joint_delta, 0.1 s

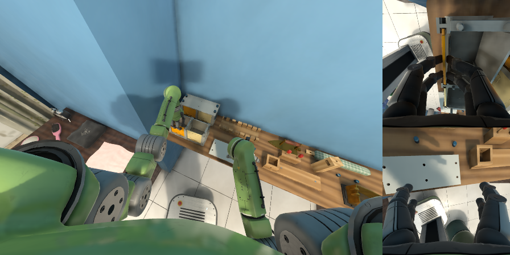R joints -15 -57 73 90 117 119 -103, 380 -219 983, 24 -33 -91, -34 -91 24, 126, tips 18 -74 147, 18 74 147, -18 74 147, -18 -74 147. L joints 0 11 52 33 53 -131 -148, 555 171 942, -13 -9 -99, 95 -29 -10, 0, tips 19 5 146, 18 -11 148, -18 -11 148, -18 6 145. Torso joints 815. Base. Camera 103 12 1649, 54 9 -84, 17 -99 0

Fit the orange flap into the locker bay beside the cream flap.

Ri500500500m500500500r500500500 L500501489504492512492499t500494497i500510496m500510496r500492497 B500500500
